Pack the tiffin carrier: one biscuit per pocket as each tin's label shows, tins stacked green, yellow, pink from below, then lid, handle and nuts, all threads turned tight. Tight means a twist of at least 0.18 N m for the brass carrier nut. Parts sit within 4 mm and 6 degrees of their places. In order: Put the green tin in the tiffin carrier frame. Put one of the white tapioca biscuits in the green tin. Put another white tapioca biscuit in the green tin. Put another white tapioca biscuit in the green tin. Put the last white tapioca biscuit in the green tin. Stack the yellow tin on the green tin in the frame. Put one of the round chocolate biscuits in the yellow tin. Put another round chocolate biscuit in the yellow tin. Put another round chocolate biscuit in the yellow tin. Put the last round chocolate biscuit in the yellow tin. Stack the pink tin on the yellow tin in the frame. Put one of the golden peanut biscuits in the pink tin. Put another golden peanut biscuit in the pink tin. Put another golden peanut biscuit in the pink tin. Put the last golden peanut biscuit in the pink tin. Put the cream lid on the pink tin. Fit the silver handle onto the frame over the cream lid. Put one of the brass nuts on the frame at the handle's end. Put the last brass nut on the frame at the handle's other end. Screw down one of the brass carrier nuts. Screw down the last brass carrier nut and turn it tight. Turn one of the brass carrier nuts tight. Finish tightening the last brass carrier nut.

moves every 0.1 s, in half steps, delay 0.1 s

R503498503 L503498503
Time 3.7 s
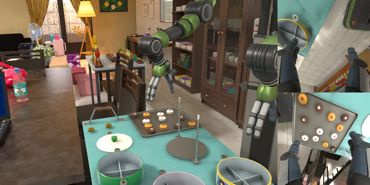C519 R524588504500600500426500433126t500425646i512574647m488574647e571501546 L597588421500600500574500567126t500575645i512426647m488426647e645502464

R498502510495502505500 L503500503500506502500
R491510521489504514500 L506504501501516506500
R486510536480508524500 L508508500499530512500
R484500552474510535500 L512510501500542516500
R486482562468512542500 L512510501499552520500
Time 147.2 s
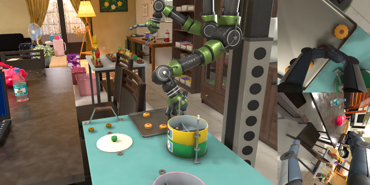C519 R498537649421559514442420511126t500425646i512574647m488574647e608528629 L542618491511597521574506433005t500521646i512521597m488475648e596528519

Lt500499499
Lt500498499
Lt500497499
Lt500495499
hold
hold
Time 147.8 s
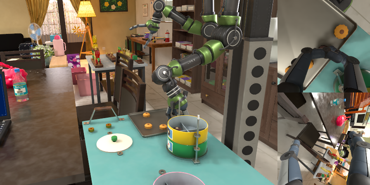C519 R498537649421559514442420511126t500425646i512574647m488574647e608528629 L542618491511597521574506433005t500521646i512521597m488477648e596528519

L502482500
L502460500
L505430497500502500500
L510404490
L522390476
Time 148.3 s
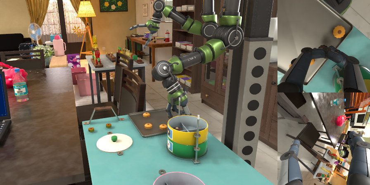C519 R498537649421559514442420510126t500425646i512574647m488574647e608528629 L542610490511597521573506432004t500521645i512521597m488477648e600529520

L534384461500502500500
L548396441
L558408425500504500500
L566426410
L564438400
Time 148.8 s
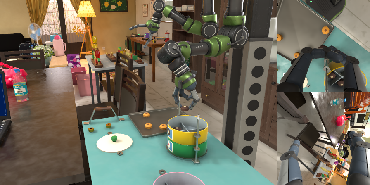C519 R498537649421559514442420511126t500425646i512574647m488574647e608528629 L550591479511597521572507431004t500521645i512521597m488477648e605528523

L544452395500502498500
L520464396
L489486403
L468506417498502500500
L464526441
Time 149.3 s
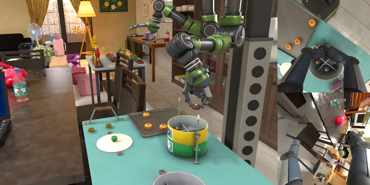C519 R498537649421559514442420511126t500425646i512574647m488574647e608528629 L553585461512597522572507431004t500521645i512521597m488477648e598528518

L474534463498502500500
L488530483
hold
hold
hold
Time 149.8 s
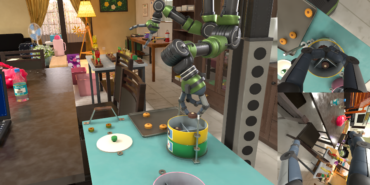C519 R498537649421559514442420510126t500425646i512574647m488574647e608528629 L550590456512597521571506430004t500521645i512521597m488477648e594528514

hold
hold
L502512500
L502528500
L502548502
L502560502
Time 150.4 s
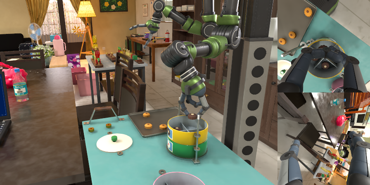C519 R498537649421559514442420510126t500425646i512574647m488574647e608528629 L550592456512597521571506430004t500521645i512521597m488477648e594528514

L502560502
L502550500
L502532500
L502516500
hold
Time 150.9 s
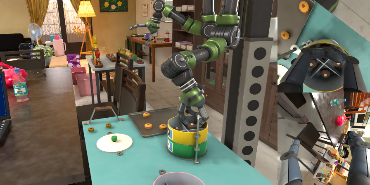C519 R498537649421559514442420510126t500425646i512574647m488574647e608528629 L550602456512597521571506430004t500521645i512521597m488477648e593528513

hold
hold
Lt500499500m500495500
Lm500494500
Lm500494500
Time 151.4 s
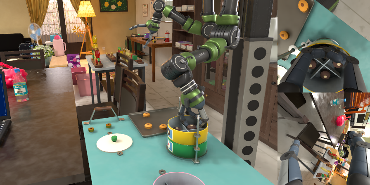C519 R498537649421559514442420510126t500425646i512574647m488574647e608528629 L550603456512597521571506430006t500520646i512521597m488473648e593528513

Lm500497500
Lt500501500m500500499
Lm500502499
Lm500504500
Lm500502500
Lm500500499
Lm500499500
hold
Lm500499500
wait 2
L502486500
L502470500
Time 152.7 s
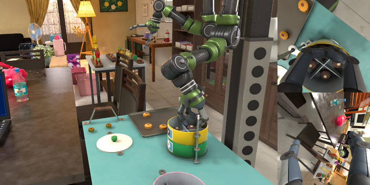C519 R498537649421559514442420510126t500425646i512574647m488574647e608528629 L550603456512597521571506430006t500521646i512521597m488473647e593528513

L502448500
L502434500
L502436500
L503446503
L502464502
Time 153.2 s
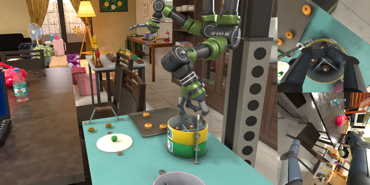C519 R498537649421559514442420510126t500425646i512574647m488574647e608528629 L550593456512597521571506430007t500521646i512521597m488473647e594528514

hold
hold
L502496500
hold
hold
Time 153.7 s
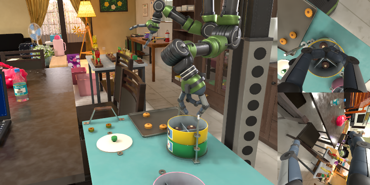C519 R498537649421559514442420510126t500425646i512574647m488574647e608528629 L550590456512597521571506430007t500521646i512521597m488473647e594528515

L492492488494502501500
L482484473486502499500
L467474457473506500500
L457472445464506498500
L451478437457508498500
L451488437455510498500
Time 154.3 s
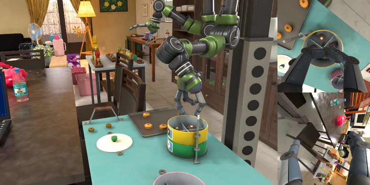C519 R498537649421559514442420510126t500425646i512574647m488574647e608528629 L545586449513599507569496428007t500521646i512521597m488473647e592528513

L460508450461510499500
L473520465471508502500
L486522482481506502500
hold
hold
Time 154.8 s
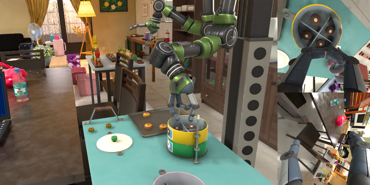C519 R498537649421559514442420510126t500425646i512574647m488574647e608528629 L538588440514598485565480427007t500521646i512521597m488473647e589527512

hold
L502500500
hold
Lt500501500m500505500
Lm500504501
Lt500501500m500504501
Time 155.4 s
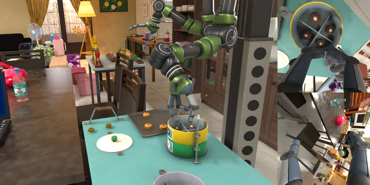C519 R498537649421559514442420510126t500425646i512574647m488574647e608528629 L538589440513598484565479427006t500522646i512521597m488475647e589527512

Lm500504501
Lm500504501
Lm500504501
Lm500505500
Lm500506499
